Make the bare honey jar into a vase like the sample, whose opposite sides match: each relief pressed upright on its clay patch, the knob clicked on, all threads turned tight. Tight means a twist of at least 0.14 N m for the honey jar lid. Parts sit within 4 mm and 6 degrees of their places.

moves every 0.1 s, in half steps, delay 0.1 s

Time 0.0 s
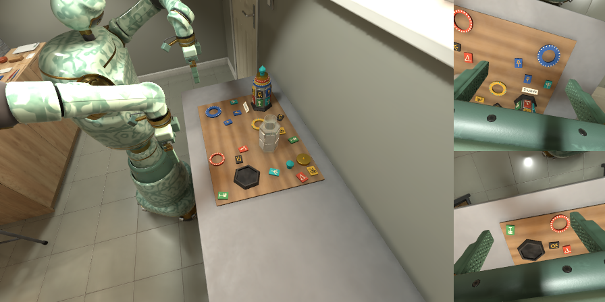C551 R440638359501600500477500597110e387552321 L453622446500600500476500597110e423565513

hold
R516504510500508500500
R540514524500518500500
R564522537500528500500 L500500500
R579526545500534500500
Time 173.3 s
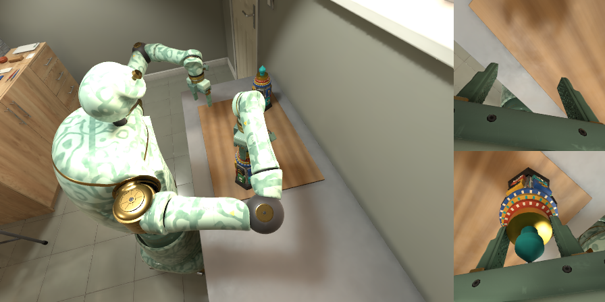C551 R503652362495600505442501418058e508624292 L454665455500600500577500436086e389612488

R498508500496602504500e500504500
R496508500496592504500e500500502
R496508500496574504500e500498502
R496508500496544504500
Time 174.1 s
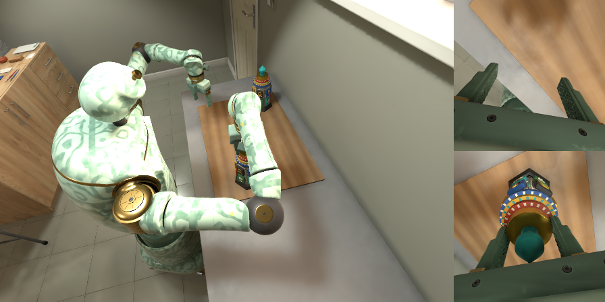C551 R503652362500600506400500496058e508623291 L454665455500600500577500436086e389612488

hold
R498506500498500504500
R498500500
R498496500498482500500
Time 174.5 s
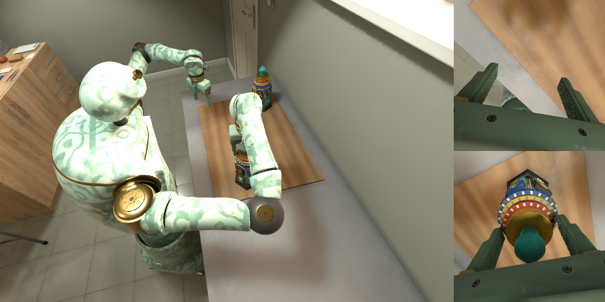C551 R502653362498600505400499496076e508624292 L454665455500600500577500436086e389612489

R498492500494454502500
R500492500494430502500
R500496500498414500500
R498498498500408500500
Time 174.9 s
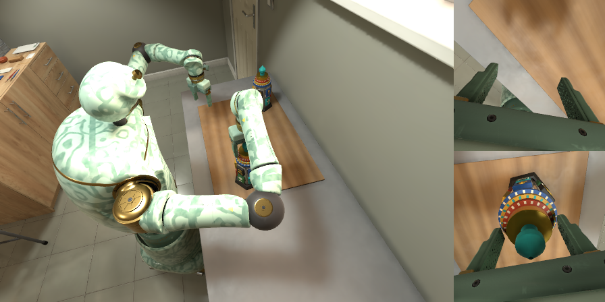C551 R502652362497600501408497460076e508620293 L454665455500600500577500436086e389612488

R498498498502408500500
R500498500504408500500
R500500500504406500500
R498500498502412500500
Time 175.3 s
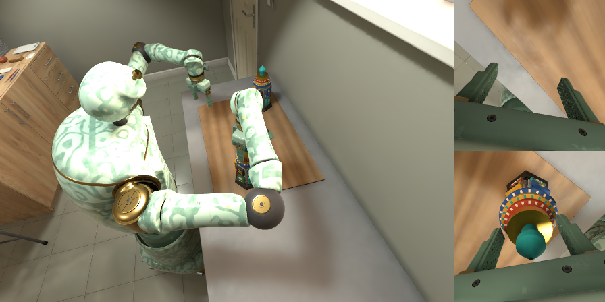C551 R502652362497600501454499411076e507615292 L454665455500600500577500436086e389612488

R498500498502424500500
R500498500502448500500
R500498500502474500500
hold
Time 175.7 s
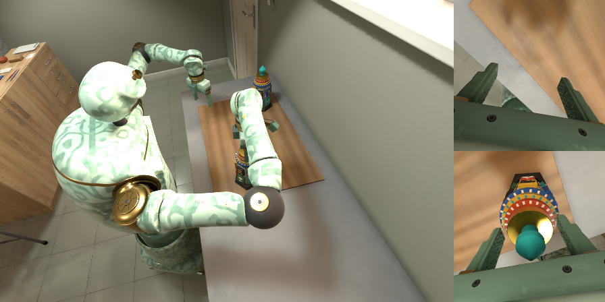C551 R502652362497600500499500400076e507611291 L454665455500600500577500436086e389612488

hold
R498500498500502500460
R498500498500502500460
R500500500500500500460
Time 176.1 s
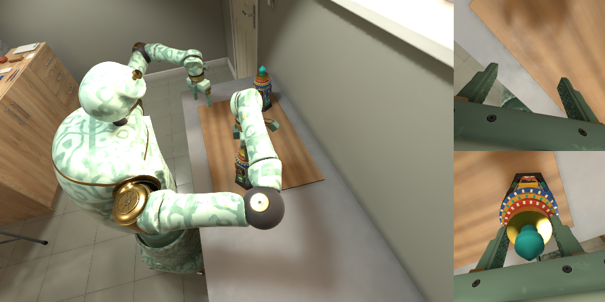C551 R502652362497600501500501400059e507611291 L454665455500600500577500436086e389612488

R500500500500500500490
R500500500498506500490
R500506500498532500490
R498512500498560500500
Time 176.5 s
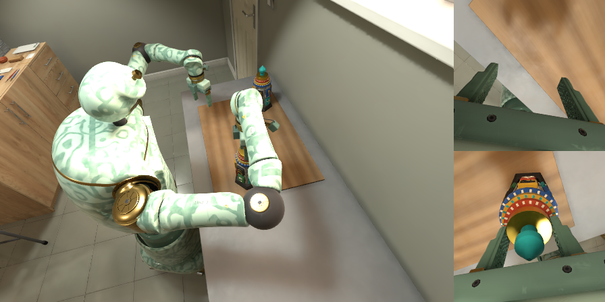C551 R502652362497600501496501400058e507611291 L454665455500600500577500436086e389612488

R498514500498582498500
R500514500496592500500
R500514500496598500500
R500514500496598500500e504534508
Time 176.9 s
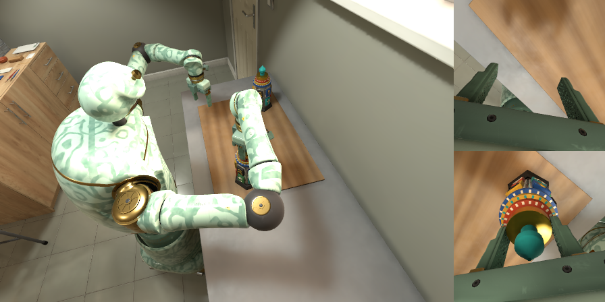C551 R502652362498600502441500419058e507615291 L453665455500600500577500436086e389612488

R500514500496598502500
R500514500496596502500
R498514500496586502500
R498514500496572502500
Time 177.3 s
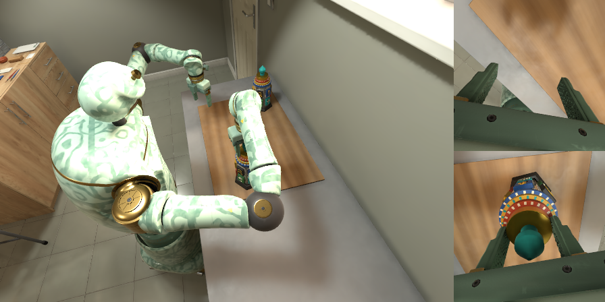C551 R502653362499600502403500475058e508620292 L453665455500600500577500436086e389612488

R500510498498544502500
R500508498498520502500
hold
hold
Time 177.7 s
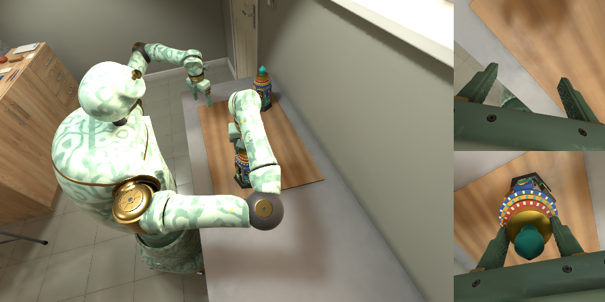C551 R502653363499600502400499500058e508621293 L453665455500600500577500436086e389612488

R500508498498502502518
hold
hold
hold
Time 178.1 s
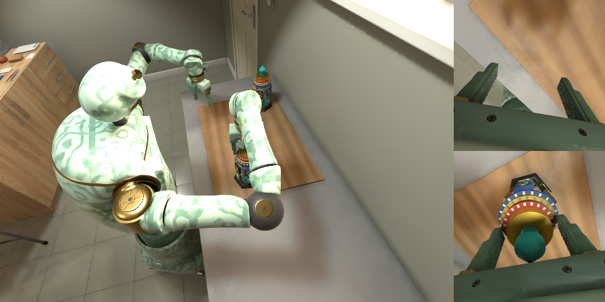C551 R503654362499600501400499501076e508622293 L454665455500600500577500436086e389612488

R498486498
R500426500
R496366500
R472374490e484400502
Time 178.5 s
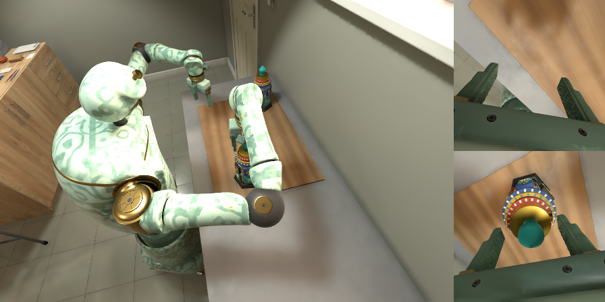C551 R503644362498600501400498501076e508618294 L454665455500600500577500436086e389612488

R446420479
R424462467
R408480461
R416490465
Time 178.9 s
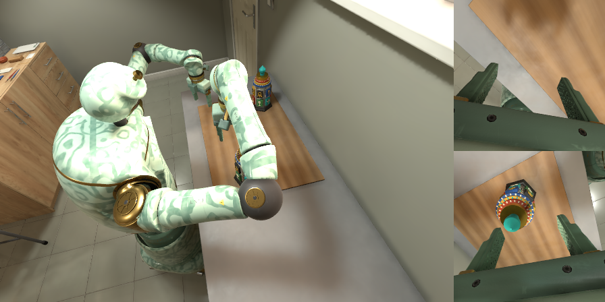C551 R490628358499600501400499501076e505604293 L454665455500600500577500436086e389612489

R436492473
R466496484
R488500494
hold
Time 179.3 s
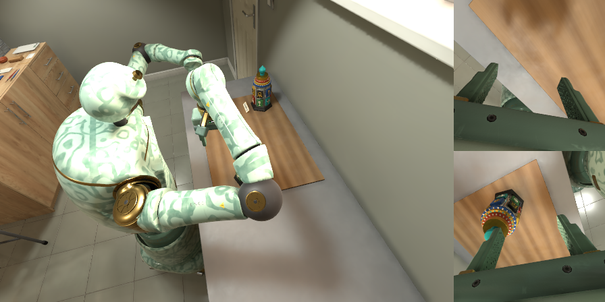C551 R479627353499600501400499501076e506604293 L454665455500600500577500436086e389612489

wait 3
R498500500
hold
R496500500
R498500500
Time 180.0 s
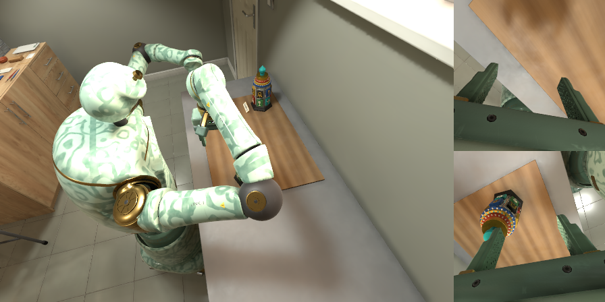C551 R479627353498600501400498501076e506605293 L454665455500600500577500436086e389612489

hold
hold
hold
hold
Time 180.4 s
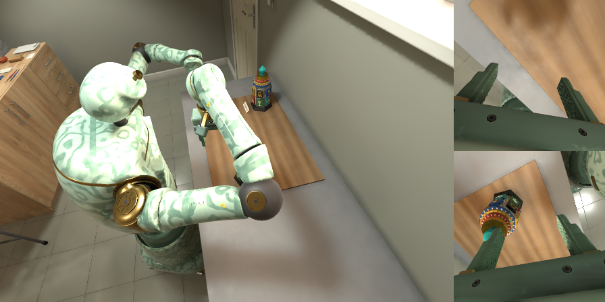C551 R479627353498600501400498501076e506605293 L454665455500600500577500436086e389612489

hold
hold
hold
hold
